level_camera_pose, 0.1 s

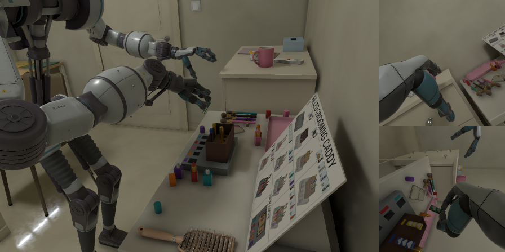R 53 355 911, 78 58 -24, 31 -3 95, 1, tips 24 42 133, 27 71 135, 9 56 79. L 49 322 1344, 62 74 -27, -68 67 30, 119, tips 22 14 152, 30 -130 154, 6 -130 154. Base. Camera 528, -3 44 90, 100 7 0
R513589478578558476531497595001t500500500i500500500m500500500 L512580586562574473432567530119t500500500i500500500m500500500 B500500500

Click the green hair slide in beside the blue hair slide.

R512588469586544473531497595000t501504498i501495498
